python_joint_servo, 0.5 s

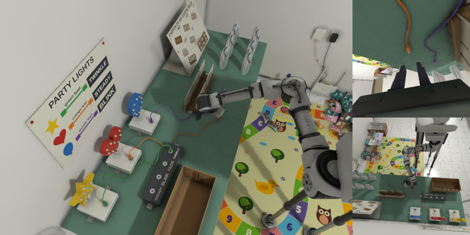R joints 74 104 -109 96 78 -101 142, 629 -383 79, -34 -54 -77, 84 -54 1, 28. Torso joints 573. Base. Camera 630 452 1105, 16 -57 -80, -96 -28 0
arm.servo_j([1.294, 1.810, -1.905, 1.669, 1.353, -1.762, 2.478])
arm.gripper.move(0.028)
torso.move(0.573)
base.move(0.000, 0.000, 0.000)

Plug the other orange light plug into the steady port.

arm.servo_j([1.276, 1.770, -1.952, 1.635, 1.337, -1.732, 2.511])
